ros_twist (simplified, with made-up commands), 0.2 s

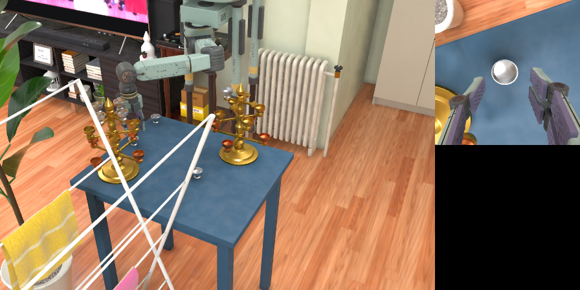R 793 13 77, -1 1 -100, -95 30 1, 57. Base. Camera 2013 1039 1044, -73 -39 -56, -47 88 0

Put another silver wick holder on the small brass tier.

twist: {linear: {x: 0.008, y: -0.021, z: -0.020}, angular: {x: 0.00, y: 0.00, z: 0.00}}
gripper: {position: 0.057}
cmd_vel: {linear: {x: 0.000, y: 0.000}, angular: {z: 0.00}}
